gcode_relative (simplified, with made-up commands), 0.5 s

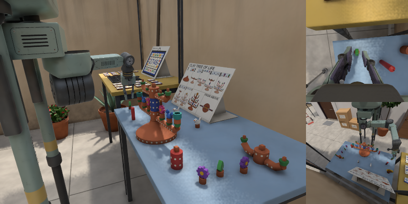R 519 554 91, 4 29 -96, 100 -9 1, 29. Base. Camera 266 -641 408, 31 90 -29, 94 -34 -5

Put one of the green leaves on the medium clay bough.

G91 G1 X-0.3 Y-1.0 Z-23.4 A0.3 B0.4 C0.0 S28.6
